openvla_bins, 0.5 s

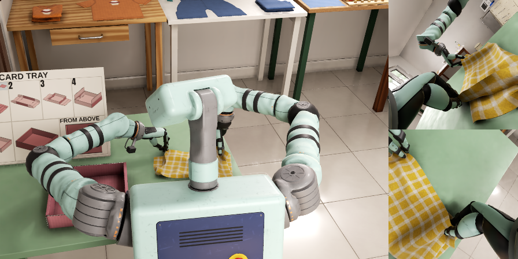R 87 79 1553, 2 98 -22, -9 22 97, 0, tips 13 33 105, 19 40 105, 2 39 106. L -100 64 1564, 33 67 66, -86 51 -9, 0, tips 12 -33 105, 16 -41 105, 2 -39 106. Base. Camera 972, 3 -82 -57

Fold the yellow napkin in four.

129 111 110 144 128 131 0 128 128 128 128 128 128 128 128 128 126 113 104 131 139 123 0 128 128 128 128 128 128 128 128 128 128 128 128
